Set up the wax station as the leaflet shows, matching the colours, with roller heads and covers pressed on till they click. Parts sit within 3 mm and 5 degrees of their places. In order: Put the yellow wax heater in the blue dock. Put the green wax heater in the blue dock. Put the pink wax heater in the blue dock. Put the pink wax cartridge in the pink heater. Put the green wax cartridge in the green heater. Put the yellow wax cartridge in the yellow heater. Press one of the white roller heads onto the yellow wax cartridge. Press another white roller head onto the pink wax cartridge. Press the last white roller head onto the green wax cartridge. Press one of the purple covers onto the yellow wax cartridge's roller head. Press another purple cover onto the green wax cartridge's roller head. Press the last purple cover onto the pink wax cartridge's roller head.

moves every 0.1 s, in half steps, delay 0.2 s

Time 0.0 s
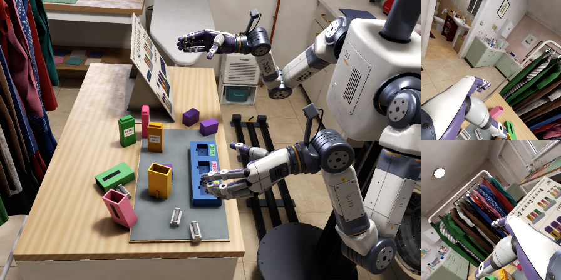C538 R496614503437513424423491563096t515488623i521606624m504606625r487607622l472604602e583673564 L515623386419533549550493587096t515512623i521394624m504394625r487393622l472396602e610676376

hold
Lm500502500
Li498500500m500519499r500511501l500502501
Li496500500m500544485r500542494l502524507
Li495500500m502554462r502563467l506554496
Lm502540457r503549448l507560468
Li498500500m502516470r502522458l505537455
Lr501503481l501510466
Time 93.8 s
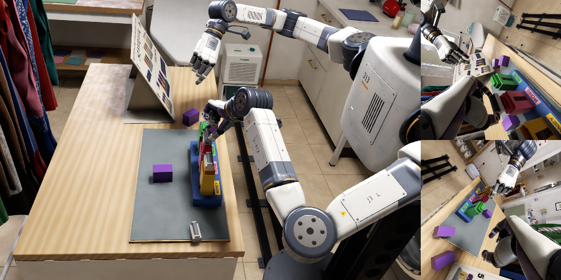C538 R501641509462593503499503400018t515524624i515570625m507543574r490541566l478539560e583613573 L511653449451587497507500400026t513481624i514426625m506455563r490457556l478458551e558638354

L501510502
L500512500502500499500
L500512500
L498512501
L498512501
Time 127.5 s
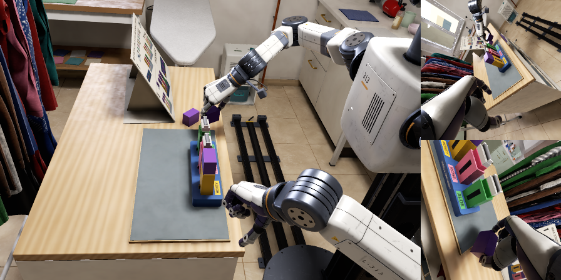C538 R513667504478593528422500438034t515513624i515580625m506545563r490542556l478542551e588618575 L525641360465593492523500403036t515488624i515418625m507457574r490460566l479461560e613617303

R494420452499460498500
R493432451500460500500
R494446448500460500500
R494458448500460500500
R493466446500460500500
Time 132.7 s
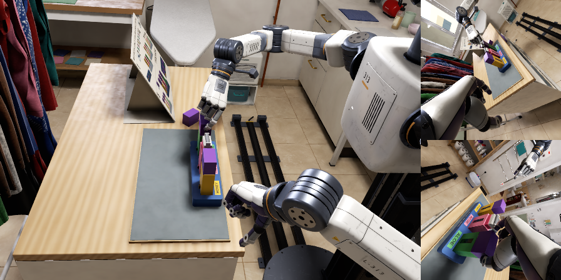C538 R509657470463593497508500400035t514512624i515580625m506545563r490543556l478542551e568624561 L525642360465593492523500403036t515488624i515418625m507457574r490460566l479461560e613617303

Rt500494500i500506500m500500502r500499502l500499501
Rt501495500m500499506
Rt501497500r500498506l500499504
Rt501500500m500500506r500499504
Rm500500506l501499506
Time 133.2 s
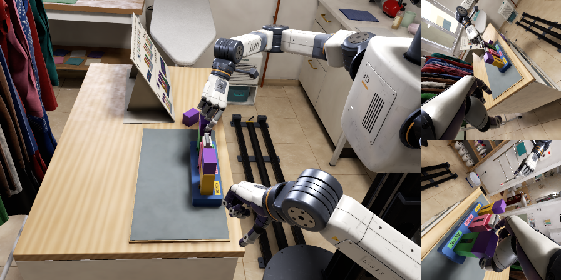C538 R509658470463593497507499400044t515506624i515587625m506544568r490541559l478540553e568624562 L525641360465593492523500403036t515488624i515418625m507457574r490460566l479461560e613617303

R502492499r500500502l501499504
R504480500m500500503r500500502l501499504
R509466500r500500502
R512454501r500500502
R508450512500506500500t500495500i501505500r500500502
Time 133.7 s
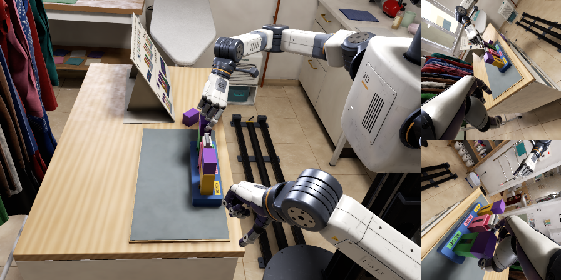C538 R510654470463593497507499400044t515506624i515587625m506544574r490540563l479539559e568623562 L525641360465593492523500403036t515488624i515418625m507457574r490460566l479461560e613617303

R500452529500518500500r500500502
R489464553500530500500i500504500
R479482580500538500500
R476504597501540502500
R473522605501540502500
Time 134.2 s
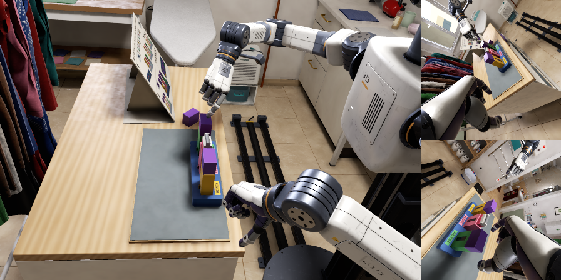C538 R509644480463593503490499401051t515502624i515592625m506544574r490540566l479539560e573618567 L525642360465593492523500403036t515488624i515418625m507457574r490460566l479461560e613617303

R474538606501540502500
R472548603501540502500
R474560598501538502500
R475570590500536500500
R479584580502532499500
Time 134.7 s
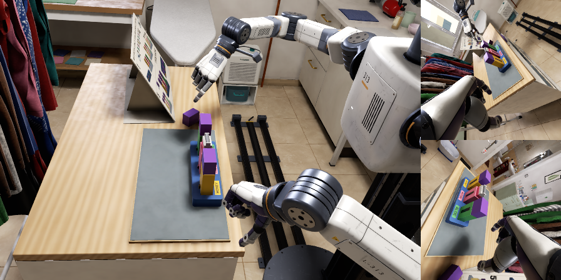C538 R502654506465592516457499410051t515502624i515592625m506544574r490540566l479539560e588615575 L525641360465593492523500403036t515488624i515418625m507457574r490460566l479461560e613617303

R482594567503530501500e519500507
R489592547501524502500e510508502
R493580527501518502500e501516497
R496560511500510500500e496518495
R499530503
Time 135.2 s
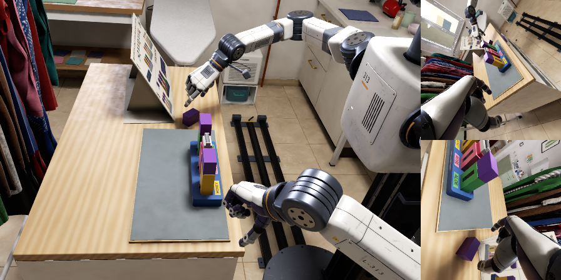C538 R498673521470592524438500421051t515502624i515592625m506544574r490540566l479539560e592617577 L525641360465593492523500403036t515488624i515418625m507457574r490460566l479461560e613617303

R500510500
hold
R500500500
hold
hold
R496518502t500503500i500498500
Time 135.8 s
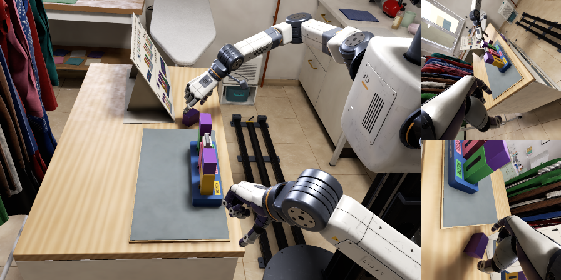C538 R498679522470592525436500423051t515502624i515592625m506544574r490540566l479539560e592618576 L525641360465593492523500403036t515488624i515418625m507457574r490460566l479461560e613617303

R494536505t500509501i500491501m500500498r500500499l500500499
R492544506t500505500i500495500m500500501r500500501l500501500
R492536506t500503500i500497500m500500501r500500501l500500501
R495522504t500505500i500496500m500500501r500499500l501500500
Rt500499500i500501500r500499500
Rt500507500i500493500m500500499r500500499l500500499
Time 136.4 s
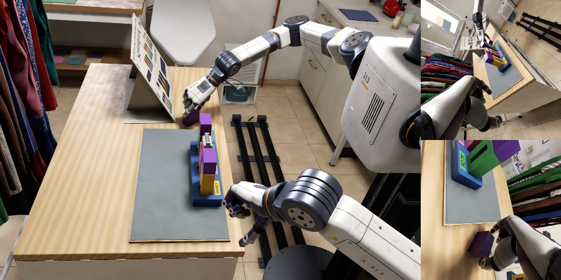C538 R497687523470592525436500423042t515508625i515586626m506544574r490540566l479539560e590621575 L525641360465593492523500403036t515488624i515418625m507457574r490460566l479461560e613617303

Rt500503500i500497500m501500500r500501500
Ri500497500m500500501
Rt500502500i500496500m500499500
Rt500511499i501488499m500500497r500500498l500500498
Rt501519497i502480497r500500497l501500497
Rt501521497i502480497m500500497r500500497
Rt501523496i502477496m500500497r500500497l501501498
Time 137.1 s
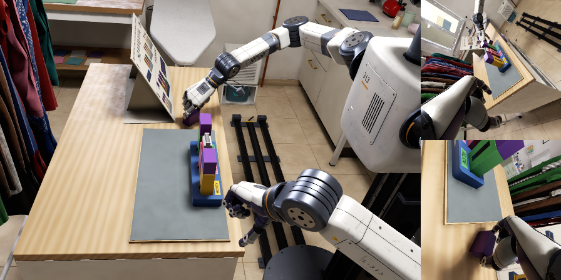C538 R497687523470592525436500423034t515512625i515581626m506543573r490540565l478539558e590621575 L525641360465593492523500403036t515488624i515418625m507457574r490460566l479461560e613617303

Rm500500497r500500497l501501498
Rt502523496m500500497r500500497l500500498
Rm500500497r500500497l500500498
hold
Rm500500497r500501497l500501498
R500488500
R500466500
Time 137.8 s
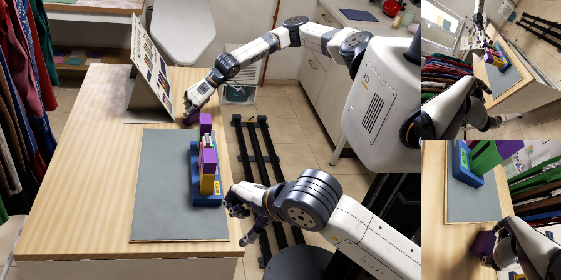C538 R497687523470592525436500423033t515513625i514580626m506544565r490541558l479540552e590621575 L525641360465593492523500403036t515488624i515418625m507457574r490460566l479461560e613617303

R500436500m500501498r499501499l500501499
R501412497500498500500
R502398490500494500500
R504394480500488500500t501523496r500502499
R507396466500484500500
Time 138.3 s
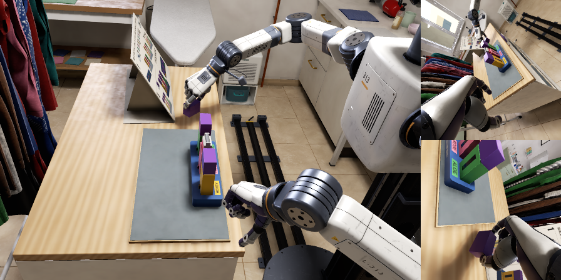C538 R497671522470592524437500422034t515513625i514580626m506545563r490542557l478542551e592616577 L525641360465593492523500403036t515488624i515418625m507457574r490460566l479461560e613617303

R508400450500482500500
R512412435499480498500
R513422423499478498500
R516432414499476498500e451496479
R517442407500474500500
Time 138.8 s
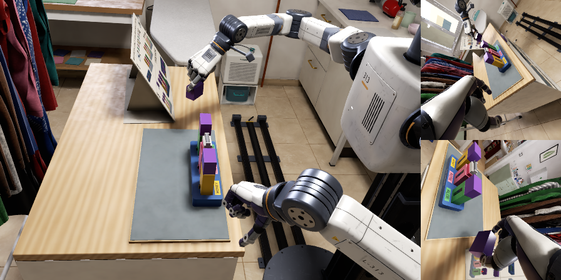C538 R500646507466592518452500412034t515513625i514580626m506545563r490543556l478542551e586614575 L525641360465593492523500403036t515488624i515418625m507457574r490460566l479461560e613617303

R519452401500474500500
R521462398500472500500
R521470396497472499500
R520478394497472499500
R520488390499472498500
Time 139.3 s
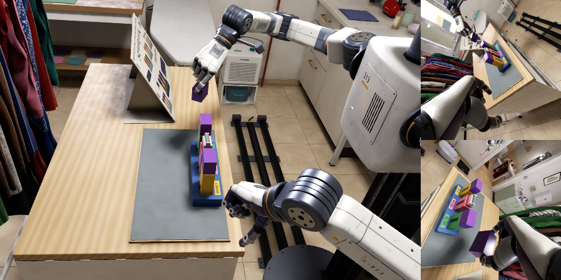C538 R504636482463592509474499404034t515513625i514580626m506545563r490543556l478542551e572615566 L525641360465593492523500403036t515488624i515418625m507457574r490460566l479461560e613617303

R520498390500472500500
R519510392500470500500e439510440
R520524399497470499500e450512444
R515536418497472499500
R510544445498478501500
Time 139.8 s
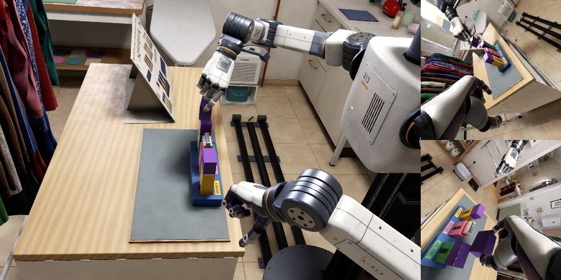C538 R509637457462593501496499400034t515513625i514580626m506545563r490543556l478542551e556618552 L525642360465593492523500403036t515488624i515418625m507457574r490460566l479461560e613618303

R506540471498484501500
R503524488
hold
R500502500500500500500
hold
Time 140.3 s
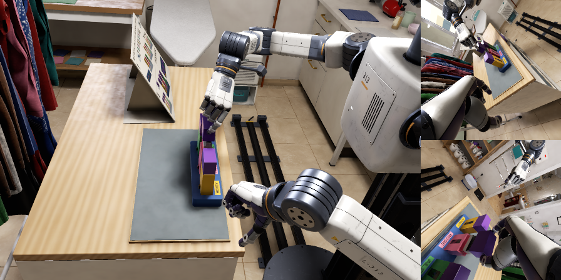C538 R510644449463593496508498400034t515513625i514580626m506545563r490543556l478542551e553622547 L525641360465593492523500403036t515488624i515418625m507457574r490460566l479461560e613617303

Rt500522496
hold
hold
R500500500501500502500
R503504501502498504500
R503508501502498504500
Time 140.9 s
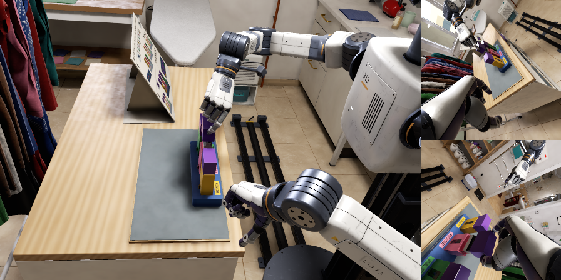C538 R510644449462592496508499400034t514513624i514580626m506545563r490543556l478542551e553622547 L525641360465593492523500403036t515488624i515418625m507457574r490460566l479461560e613617303

R503512501
R500512500
R500512500
R498512501
R500514500
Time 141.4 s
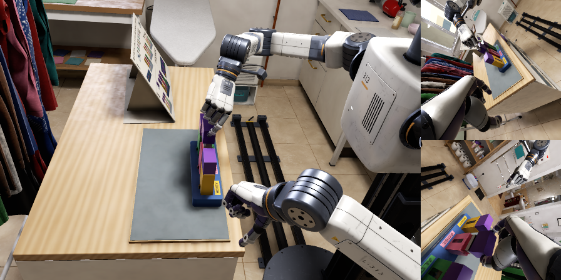C538 R511647449461592496509500400034t514513624i514580626m506545563r490543556l478542551e554623548 L525641360465593492523500403036t515488624i515418625m507457574r490460566l479461560e613617303

R500514500
R500512500
R500512500
R500512500
R500512500
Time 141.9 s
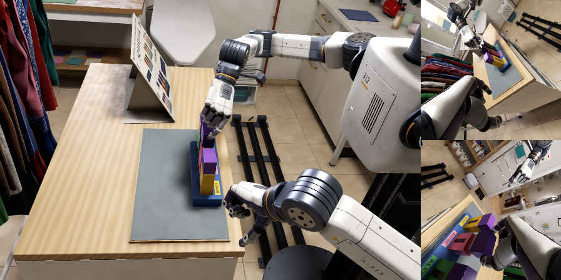C538 R511650449461592496509499400034t514513624i514580626m506545563r490543556l478542551e555624548 L525641360465593492523500403036t515488624i515418625m507457574r490460566l479461560e613617303

R500512500
R500514500
R500514500
R500512500
R500512500
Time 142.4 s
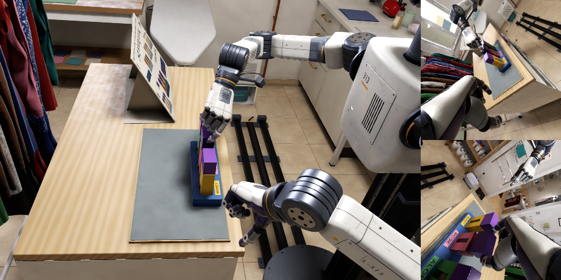C538 R511653449461592496509500400034t514513624i514580626m506545563r490543556l478542551e555626548 L525641360465593492523500403036t515488624i515418625m507457574r490460566l479461560e613617303

R500512500
R500512500
R500512500
R500512500
hold
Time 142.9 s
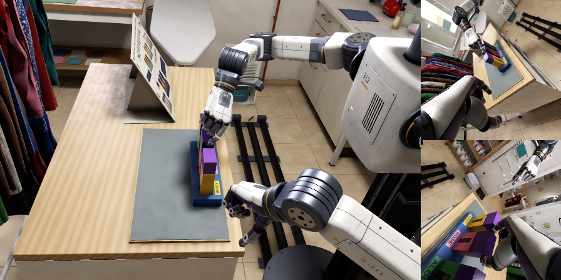C538 R510656449461592496509499400034t514513624i514580626m506545563r490543556l478542551e556627548 L525641360465593492523500403036t515488624i515418625m507457574r490460566l479461560e613617303

Rt503523496
hold
R498506501500500500500
Rt503519497i503480497
R500504500t501508499i501492499
R500500500t500499500i500501500
Rt500497500i500503500
R500498500t500496500i500504500
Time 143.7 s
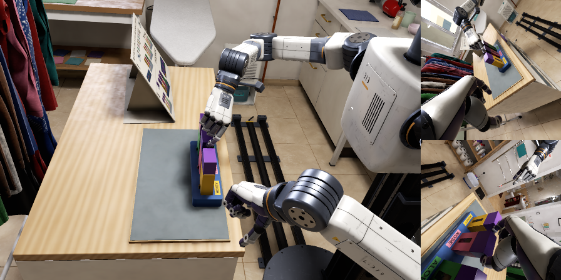C538 R511656449460592496509499400036t514512624i514582625m506545563r490543556l478542551e556627549 L525642360465593492523500403036t515488624i515418625m507457574r490460566l479461560e613617303

R502490499t500494500i500506500m500499504r500498503l501498502
R506476499t501496500i501504500m500500506r500499503l501497503
R513454500m500500506r500498506l500498505
R519436502m500500506
R521418502m500499505l500500502
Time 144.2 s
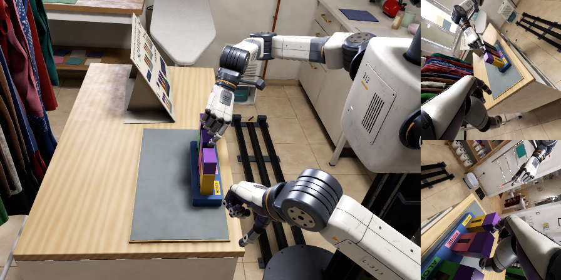C538 R512650450460592496509499400044t515506624i515588625m506544569r490541561l478539555e556626549 L525641360465593492523500403036t515488624i515418625m507457574r490460566l479461560e613617303

R523410503r500500502l501500502
R525404502i500499500m500500502r500500502
R525406502r500500502l501500502e487448495
R518432501r500500502
Rl500500501
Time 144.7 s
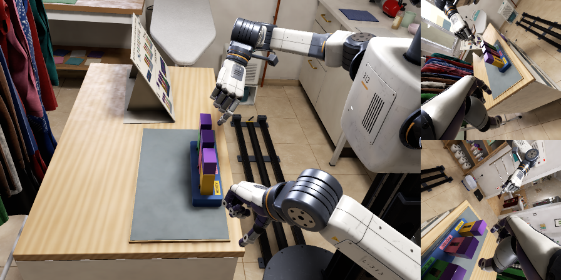C538 R518628450460592496509499400044t515506624i515587625m506543574r490541564l479539558e553615548 L525641360465593492523500403036t515488624i515418625m507457574r490460566l479461560e613617303

Rr500499501l500500501
R498500501
hold
R500500500
hold
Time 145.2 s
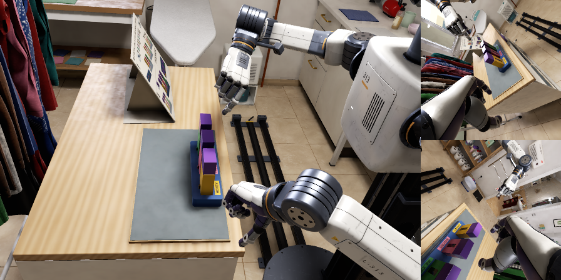C538 R518626450460592496509499400044t515506624i515587625m506544574r490540566l479539559e552613548 L525642360465593492523500403036t515488624i515418625m507457574r490460566l479461560e613617303

hold
hold
hold
hold
hold
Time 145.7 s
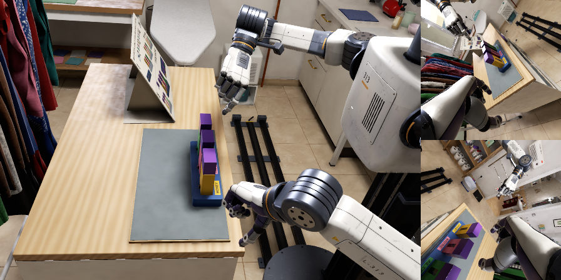C538 R518626450460592496509499400044t515506624i515587625m506544574r490540566l479539559e552613548 L525641360465593492523500403036t515488624i515418625m507457574r490460566l479461560e613617303

hold
hold
hold
hold
hold
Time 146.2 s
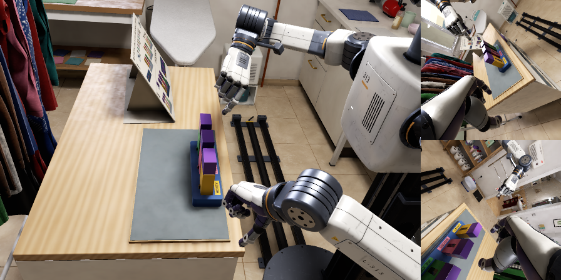C538 R518626450460592496509499400044t515506624i515587625m506544574r490540566l479539559e552613548 L525641360465593492523500403036t515488624i515418625m507457574r490460566l479461560e613617303

done
